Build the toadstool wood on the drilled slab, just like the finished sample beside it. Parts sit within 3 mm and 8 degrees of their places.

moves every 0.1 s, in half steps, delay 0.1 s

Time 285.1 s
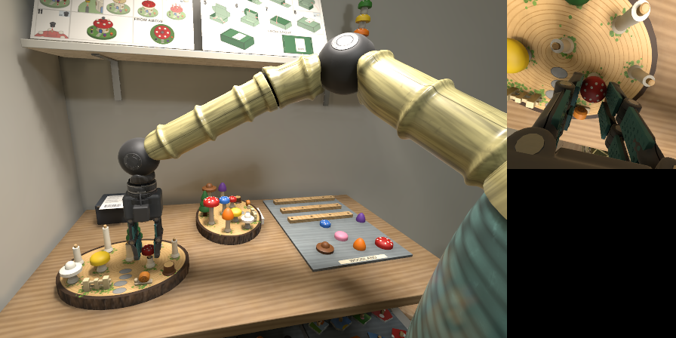C517 R439594394500600500597500524032e547485392

hold
hold
hold
R502498500
hold
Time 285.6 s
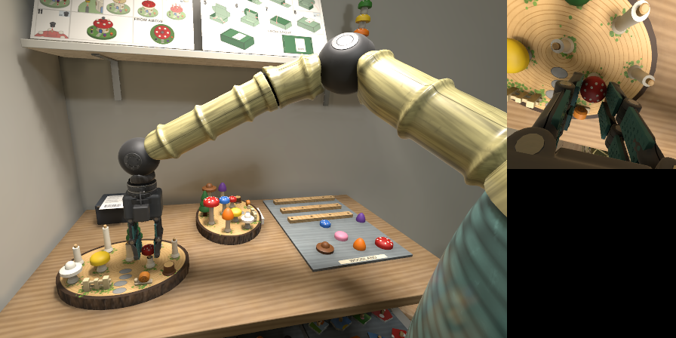C517 R439594394500600500597500524032e547485392

hold
R500500500
hold
R500502500
R500504500
R502508498
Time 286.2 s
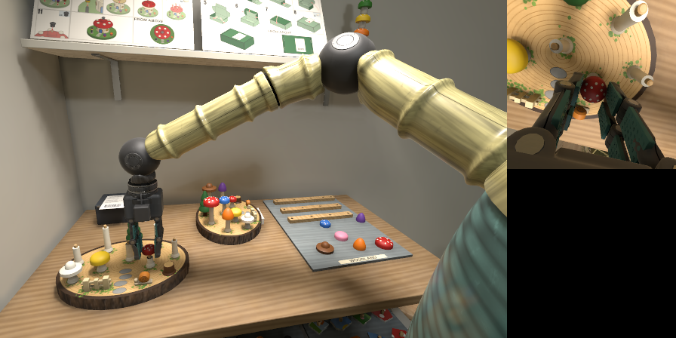C517 R439595394500600500597500524032e547485392

R502512498
R500516498
R500516500
R500514500
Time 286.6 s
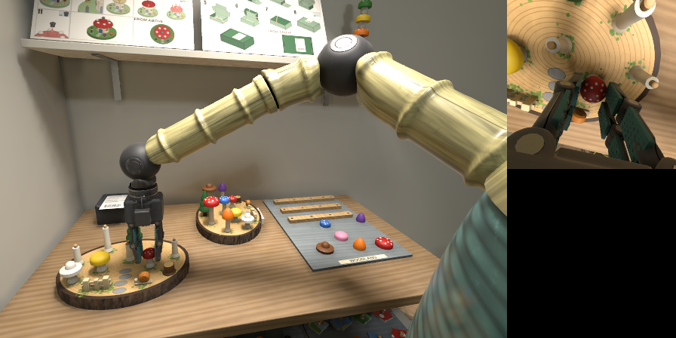C517 R439598394500600500597500524033e546486392

R500508500
hold
hold
R500506500500500500525
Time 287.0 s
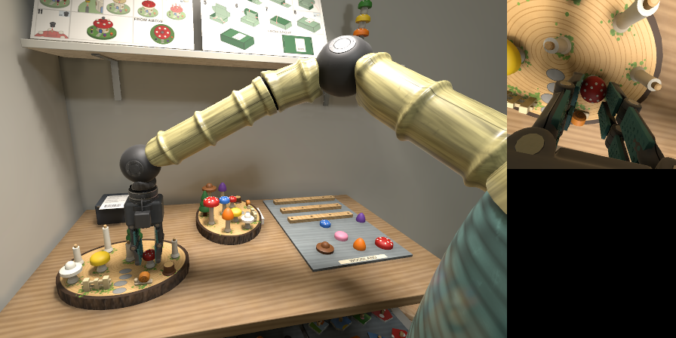C517 R439598394500600500597500524032e546486392

hold
hold
hold
R502488500
